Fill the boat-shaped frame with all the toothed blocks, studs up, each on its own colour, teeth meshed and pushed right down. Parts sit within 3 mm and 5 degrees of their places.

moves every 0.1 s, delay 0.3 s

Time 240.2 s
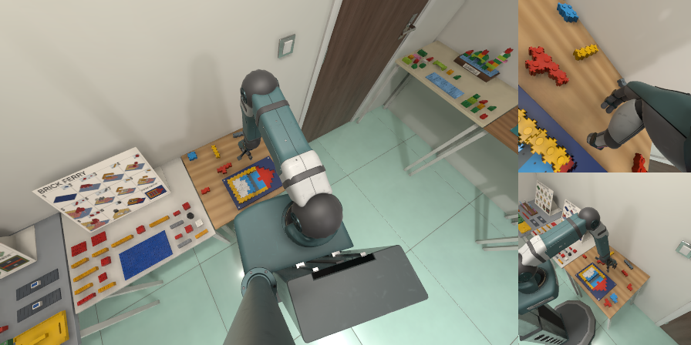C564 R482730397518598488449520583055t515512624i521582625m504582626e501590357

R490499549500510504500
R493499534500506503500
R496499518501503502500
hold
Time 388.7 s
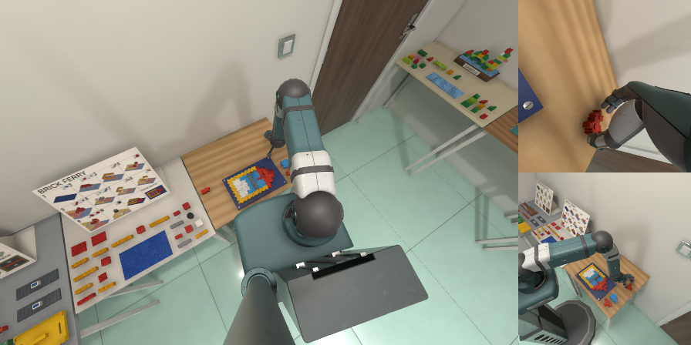C564 R522739418538589524439505579055t515512624i521582625m504582625e524603365

hold
Rt500505500i500495500m500495500
R500500500
Ri500495500m500495500
Ri500499500m500499500
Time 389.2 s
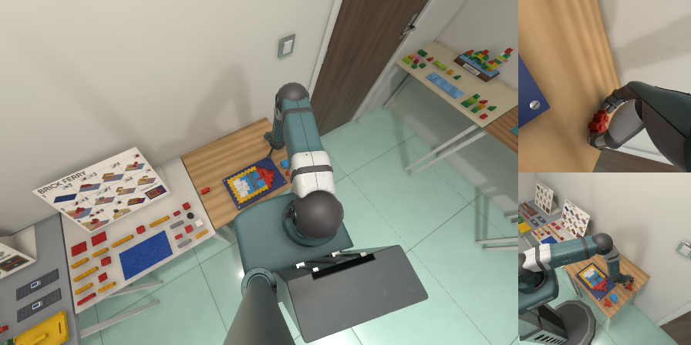C564 R522740418538589525438504579053t515512624i521581625m504581625e524604365

Rt500503500i500498500m500499500
Rt500501500i500499500
R500500500499501501500t500503500i500498500m500498500
R501499501497507505500t500501500i500499500m500499500
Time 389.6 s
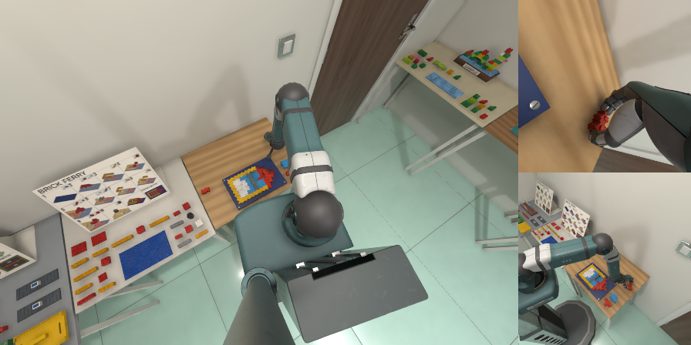C564 R522740418538589525438504579045t515517624i521577625m504577625e524604365

R502498502496514511500t500503500i500498500m500499500
R502498503495519514500t500504500m500498500
R502499502496519514500
R502499501497512509500i500498500
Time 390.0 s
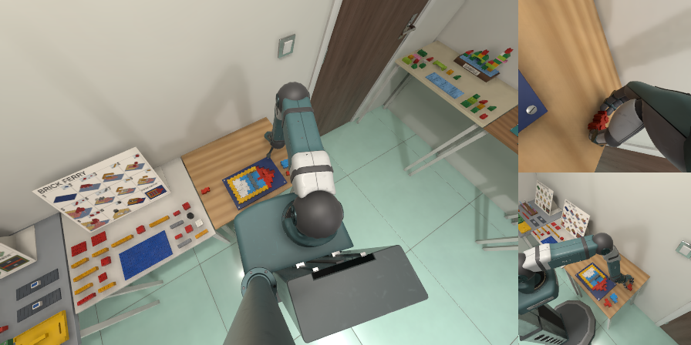C564 R522740418533593518446503584042t515518624i521575625m504576625e525603365

R501500500499505503500t500502500
R500500500t500501500i500499500
R500500500500500500500
Rt500501500m500499500
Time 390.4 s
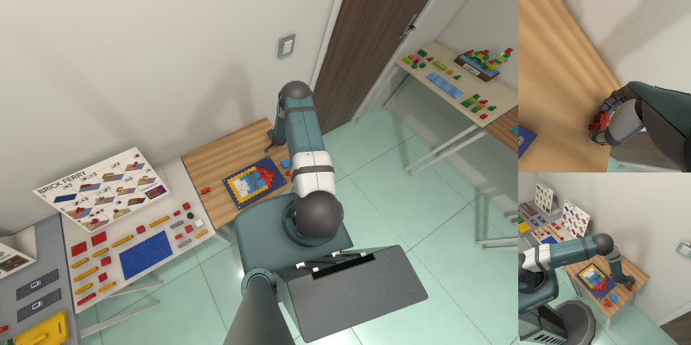C564 R522740419522597509462500593041t515519624i521575625m504575626e526603365

Rm500499500
Rt500499500i500501500m500501500
Rt500497500i500503500m500503500
Ri500503500
hold
Rm500501500
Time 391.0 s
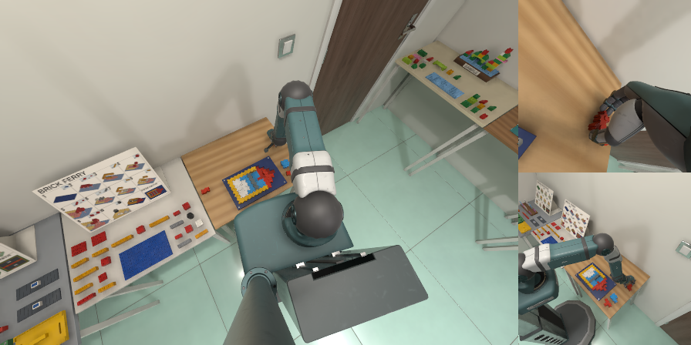C564 R522740419522597509462500593042t515518624i521575625m504576626e527603365

Ri500501500
hold
hold
R501500500
hold
R501500501500501500500
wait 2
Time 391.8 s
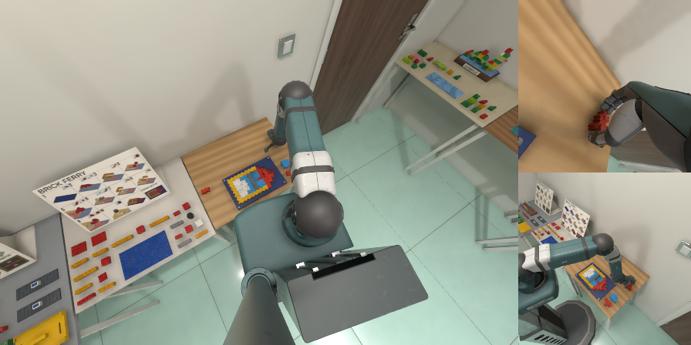C564 R522740419523597509462500593047t515516624i521578625m504578626e527603365

R500500499500500500500
Rt501504500i500494500m500493500
R500500500
Rm500493500
Rt501503500m500493499
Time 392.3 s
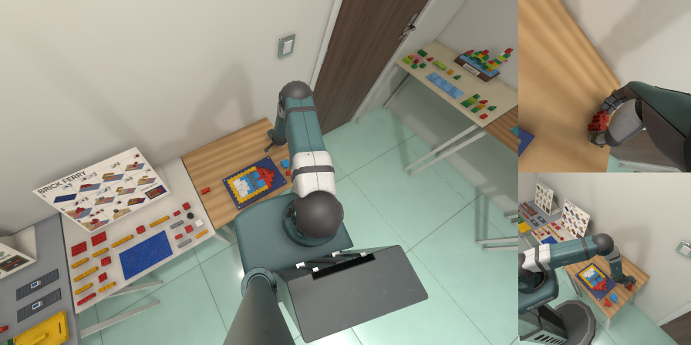C564 R523740419522597509463500593047t515516624i521578625m504578626e527603365

Rt501506500i500497500m500493499
Rt501508499i500497500
Rt501511499i500497501
Rt501513498i500497500m501495499
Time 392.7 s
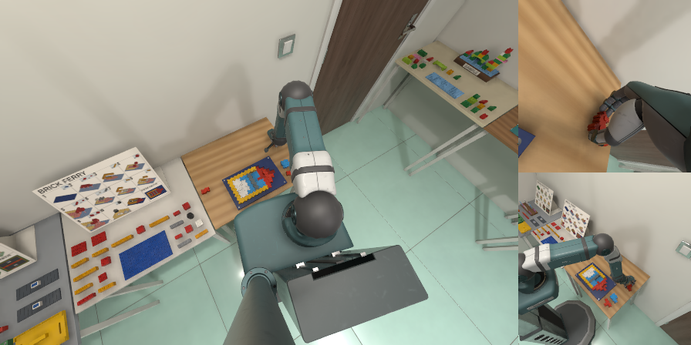C564 R523740419522597509463500593040t516517625i521573625m504571626e527603365

Rt501514498
hold
hold
R500493499
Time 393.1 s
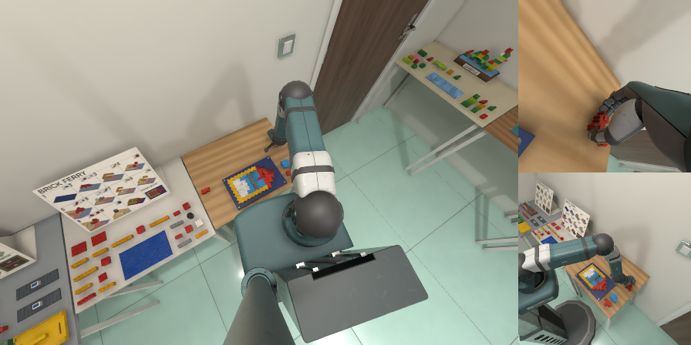C564 R523740419522597509463500593038t517519625i521573626m504572627e527603365

R499485495
R496482482500498500500
R492485466500496499500
R489490454500495499500
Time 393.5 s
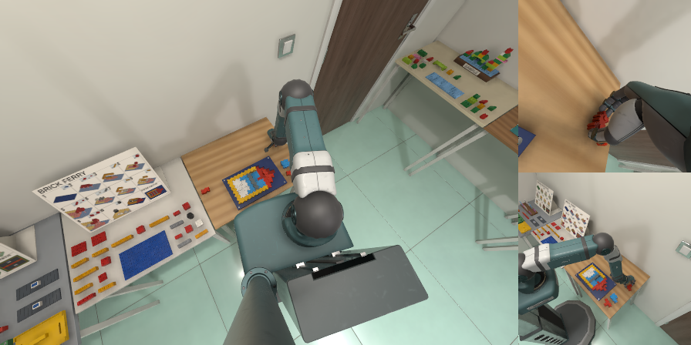C564 R522737418522597509463500593038t517519625i521573626m504572627e527600365

R488495447500494499500
R488498445500494499500
R488498446500493499500
R487498446500492498500
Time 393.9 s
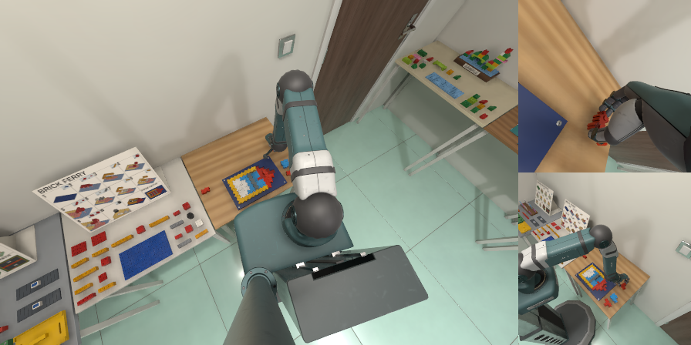C564 R518732400523597511457500590038t517519625i521573626m504572627e523592363

R487498446499492498500
R490499455499493499500
R493499469500495500500
R496500484
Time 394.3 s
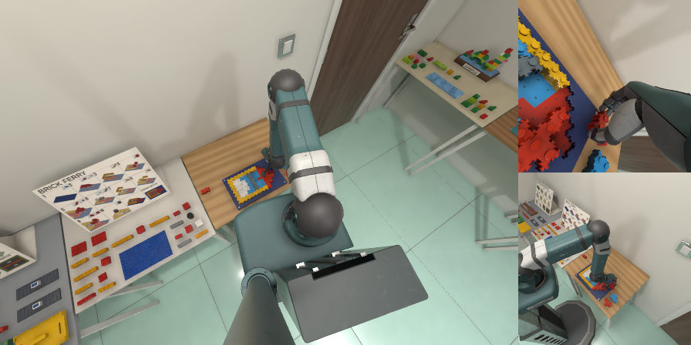C564 R513731378524596514447501585038t517519625i521573626m504572627e516592362

hold
R499500499499500500500
R500500500
hold
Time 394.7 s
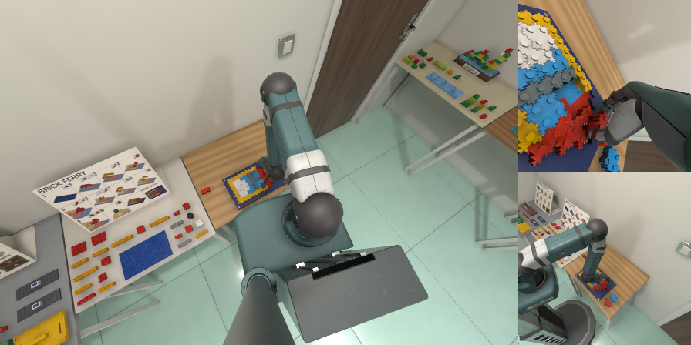C564 R511731369524596515443501582038t517519625i521573626m504572627e513594362

hold
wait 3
R500504500501499499500
R500507500502498499500
R500506500
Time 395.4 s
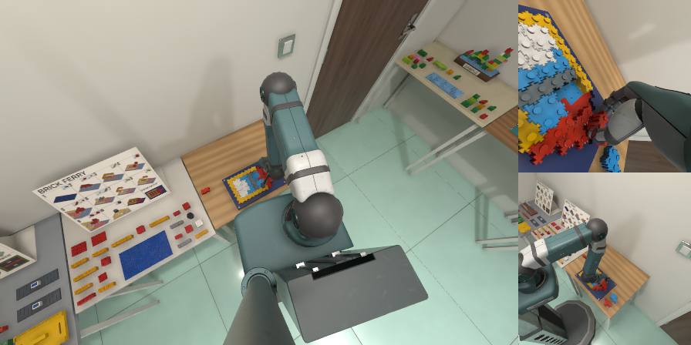C564 R511731369524596514444502583038t517519625i521573626m504572627e513593362

R500504499
R500502500
hold
hold
